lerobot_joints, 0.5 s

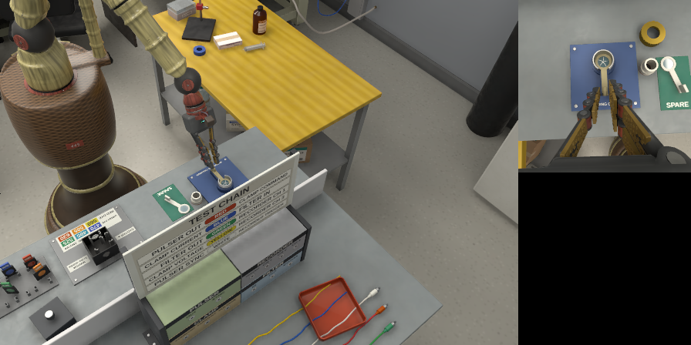R joints -41 16 42 83 -38 21 -117, 574 397 73, 42 7 -91, 19 -98 1, 16. Torso joints 244. Base. Camera 1527 52 1261, -55 30 -78, 44 90 4
{"j1.pos": -41.3, "j2.pos": 16.0, "j3.pos": 41.8, "j4.pos": 83.3, "j5.pos": -37.8, "j6.pos": 21.0, "j7.pos": -116.5, "grip.pos": 12, "t1.pos": 243.9, "forward.pos": 0.0, "left.pos": 0.0, "turn_left.pos": 0.0}

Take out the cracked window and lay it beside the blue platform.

{"j1.pos": -41.2, "j2.pos": 16.3, "j3.pos": 42.1, "j4.pos": 83.2, "j5.pos": -38.2, "j6.pos": 20.5, "j7.pos": -116.4, "grip.pos": 12, "t1.pos": 243.9, "forward.pos": 0.0, "left.pos": 0.0, "turn_left.pos": 0.0}
